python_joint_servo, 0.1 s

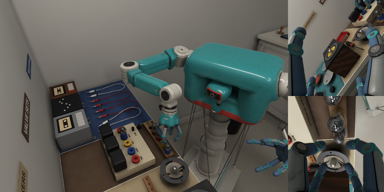R joints 84 43 -66 110 81 -87 -19, 445 -89 126, 19 10 -98, -22 97 5, 52, tips 0 -33 123, 33 0 123, 0 33 123, -33 0 123. L joints -11 39 16 143 -98 43 -120, 376 256 197, 72 -69 -7, -69 -71 -11, 126, tips 0 73 123, 73 0 123, 0 -73 123, -73 0 123. Torso joints 382. Base. Camera 942 219 783, -61 -53 -59, -63 77 -5
right.servo_j([1.458, 0.754, -1.158, 1.921, 1.409, -1.525, -0.333])
right.gripper.move(0.052)
right.move_thumb(0.000, -0.033, 0.123)
right.move_index(0.033, 0.000, 0.123)
right.move_middle(0.000, 0.033, 0.123)
right.move_ring(-0.033, 0.000, 0.123)
left.servo_j([-0.192, 0.675, 0.271, 2.499, -1.713, 0.747, -2.097])
left.gripper.move(0.126)
left.move_thumb(0.000, 0.073, 0.123)
left.move_index(0.073, 0.000, 0.123)
left.move_middle(0.000, -0.073, 0.123)
left.move_ring(-0.073, 0.000, 0.123)
torso.move(0.382)
base.move(0.000, 0.000, 0.000)

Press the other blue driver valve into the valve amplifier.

right.servo_j([1.460, 0.705, -1.175, 1.823, 1.482, -1.566, -0.386])
right.gripper.move(0.044)
right.move_thumb(0.000, -0.029, 0.124)
right.move_index(0.027, 0.000, 0.123)
right.move_middle(0.000, 0.028, 0.123)
right.move_ring(-0.028, 0.000, 0.123)
